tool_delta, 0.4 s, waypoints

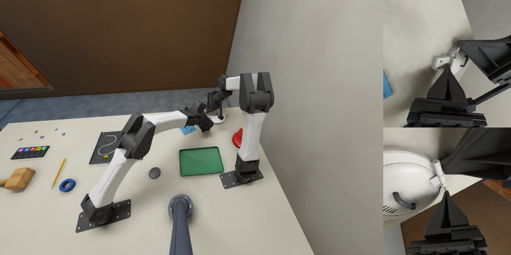R 97 611 610, -58 79 21, -80 -50 -32, 1. L 95 616 556, 64 67 37, 58 -74 34, 0. Camera 639, 0 78 62, 100 0 0

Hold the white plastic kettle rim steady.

R502501500500500500499 L499501499500500501500
